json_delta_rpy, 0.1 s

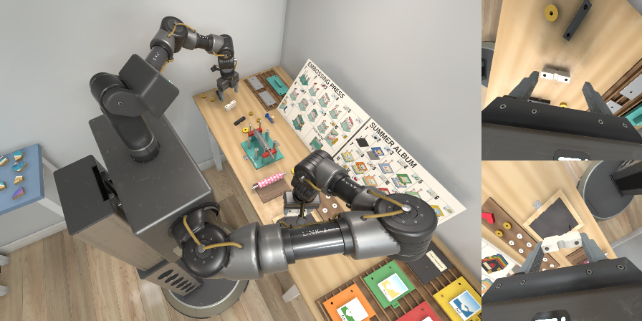R 391 -219 165, -1 0 -100, -85 53 0, 69. L 543 506 81, 0 0 -100, 98 19 0, 86. Base. Camera 68 -413 1027, 27 47 -84, 84 -54 -4

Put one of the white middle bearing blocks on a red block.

{"right": {"position": {"x": 9.3, "y": 25.8, "z": 6.4}, "rotation": {"roll": -0.4, "pitch": 0.1, "yaw": 2.5}, "grip": 0.54}}
